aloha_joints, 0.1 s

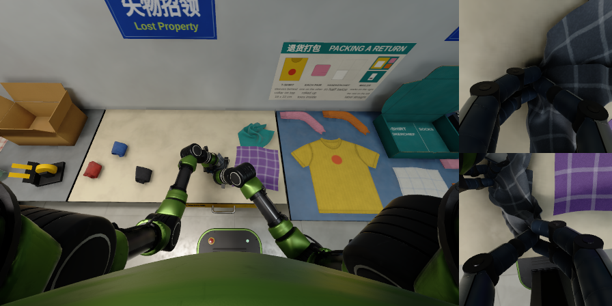R joints -35 -12 110 26 -64 118, 389 23 930, 25 -1 -97, -5 -100 0, 0, tips 0 -6 145, 12 4 147, -12 2 145. L joints -8 4 76 40 -69 99, 488 98 818, 0 0 -100, 22 -98 0, 0, tips 0 6 145, 12 -3 147, -12 -4 147. Torso joints 768. Base. Head 0 62. Camera 96 0 1754, 47 0 -88, 0 -100 0
[-0.134, 0.070, 1.324, 0.705, -1.206, 1.724, 0.00, 0.000, 0.006, 0.145, 0.012, -0.003, 0.147, -0.012, -0.004, 0.147, -0.613, -0.205, 1.919, 0.450, -1.123, 2.068, 0.00, 0.000, -0.006, 0.145, 0.012, 0.004, 0.147, -0.012, 0.002, 0.145, 0.768, 0.000, 0.000, 0.000, 0.000, 1.084]

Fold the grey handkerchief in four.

[-0.134, 0.071, 1.319, 0.704, -1.206, 1.722, 0.00, 0.000, -0.023, 0.125, 0.012, 0.022, 0.131, -0.012, 0.021, 0.132, -0.613, -0.205, 1.920, 0.449, -1.124, 2.069, 0.00, 0.000, 0.023, 0.125, 0.012, -0.019, 0.133, -0.012, -0.019, 0.133, 0.768, 0.000, 0.000, 0.000, 0.003, 1.083]
